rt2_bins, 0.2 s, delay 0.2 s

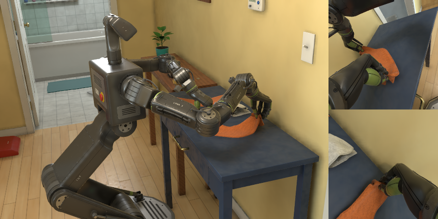R 575 -338 201, 2 1 -100, 99 10 2, 0, tips 15 39 124, 21 52 126, 5 49 126, -13 47 122, -28 49 109. L 343 -234 199, 1 -2 -100, -65 76 -2, 0, tips 16 -37 125, 22 -50 126, 5 -47 125, -13 -46 122, -28 -49 109. Base. Camera -475 -1584 896, 39 84 -38, 90 -44 -5

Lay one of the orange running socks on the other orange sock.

0 130 143 160 128 128 128 255 128 128 128 128 128 128 128 128 128 128 128 128 128 128 128 130 143 160 128 128 128 255 128 128 128 128 128 128 128 128 128 128 128 128 128 128 128 128 128 128
